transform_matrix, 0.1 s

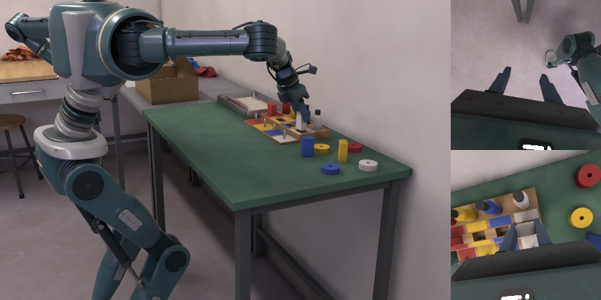R 602 -241 855, 42 -7 -91, -18 -98 -1, 34. L 128 396 702, 8 -3 -100, -31 -95 0, 60. Base. Camera -447 -1420 1305, 51 79 -34, 84 -54 -1
right matrix: 0.890 -0.182 0.418 0.602 -0.169 -0.983 -0.069 -0.241 0.424 -0.009 -0.906 0.855; gripper: 0.034
left matrix: 0.948 -0.307 0.082 0.128 -0.306 -0.952 -0.032 0.396 0.088 0.005 -0.996 0.702; gripper: 0.060
base: 0.000 0.000 0.000

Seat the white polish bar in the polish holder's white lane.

right matrix: 0.890 -0.183 0.418 0.602 -0.169 -0.983 -0.069 -0.241 0.423 -0.009 -0.906 0.852; gripper: 0.029
